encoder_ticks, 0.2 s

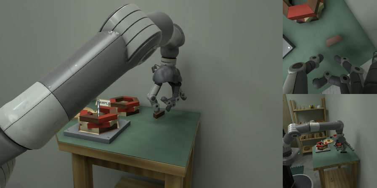R joints 36 49 65 70 -69 98 17, 711 8 62, 4 9 -99, 91 -41 0, 33, tips 0 -32 176, 30 126 155, 0 23 179, -30 -25 119. Torso joints 589. Camera -18 -447 336, 76 60 -25, 62 -78 1
2453,2602,2786,2844,1265,3164,2237,33,0,-32,176,30,126,155,0,23,179,-30,-25,119,589

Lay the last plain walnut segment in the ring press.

2427,2513,2668,2902,1443,3015,2498,32,0,-33,176,30,127,156,0,23,179,-30,-25,119,588
